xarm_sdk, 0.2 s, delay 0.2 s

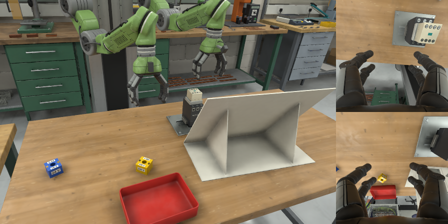R 528 -36 164, 18 -2 -98, 11 99 0, 85, tips 18 -54 147, 18 47 147, -18 47 147, -18 -47 147. L 458 265 194, -1 0 -100, -7 -100 0, 91, tips 18 57 148, 18 -50 148, -18 -50 148, -18 50 148. Base. Camera 1198 -315 536, -76 41 -50, 45 89 4
right.set_servo_cartesian([527.6, -35.8, 164.0, -179.9, 10.5, 173.5])
right.set_gripper_position(571)
right.move_thumb(18.4, -53.6, 146.7)
right.move_index(18.4, 47.2, 146.7)
right.move_middle(-18.4, 47.2, 146.7)
right.move_ring(-18.4, -47.2, 146.7)
left.set_servo_cartesian([457.6, 265.2, 194.2, 180.0, 0.6, -3.9])
left.set_gripper_position(611)
left.move_thumb(18.4, 56.7, 148.0)
left.move_index(18.4, -49.8, 147.7)
left.move_middle(-18.4, -49.8, 147.7)
left.move_ring(-18.4, 49.8, 147.7)
base.move(0.0, 0.0, 0.0)

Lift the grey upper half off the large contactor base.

right.set_servo_cartesian([527.7, -30.4, 160.7, -180.1, 12.7, 172.1])
right.set_gripper_position(470)
right.move_thumb(18.4, -47.6, 146.8)
right.move_index(18.4, 38.4, 146.8)
right.move_middle(-18.4, 38.4, 146.8)
right.move_ring(-18.4, -38.4, 146.8)
left.set_servo_cartesian([499.0, 194.0, 197.8, 180.0, 0.2, -6.7])
left.set_gripper_position(642)
left.move_thumb(18.4, 55.8, 146.3)
left.move_index(18.4, -56.0, 146.8)
left.move_middle(-18.4, -56.0, 146.8)
left.move_ring(-18.4, 55.9, 146.8)
